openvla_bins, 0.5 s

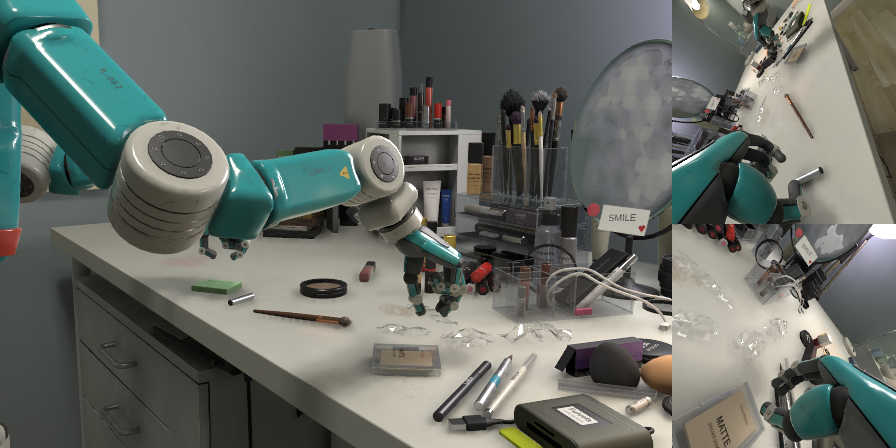R 99 86 741, -1 99 17, 97 -3 25, 13, tips 10 20 82, 15 42 82, 4 43 83, -7 27 44, -14 26 40. L -151 48 956, -1 99 16, -97 -5 24, 11, tips 11 -16 72, 11 -46 72, 4 -29 49, -7 -26 43, -14 -26 40. Camera 1008, 0 -99 -16

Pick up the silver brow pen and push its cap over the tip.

153 138 105 126 196 139 52 128 128 128 128 128 128 128 128 128 128 128 128 128 128 128 142 131 135 128 162 133 44 128 128 128 128 128 128 128 128 128 128 128 128 128 128 128
